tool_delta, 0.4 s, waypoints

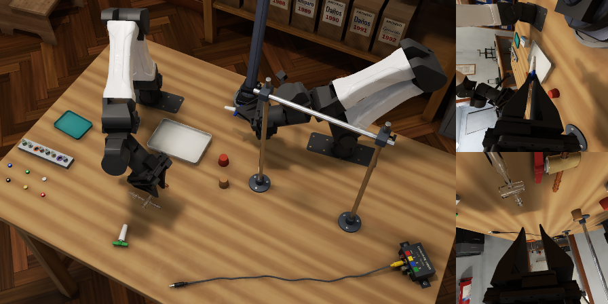R -185 1163 702, 58 76 -30, 48 -2 88, 27. L 31 1112 925, -90 41 15, 40 91 -10, 8. Camera 2013, 0 82 58, 100 0 0

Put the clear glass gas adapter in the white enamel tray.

R515479513500503499500 L500500500500500500492
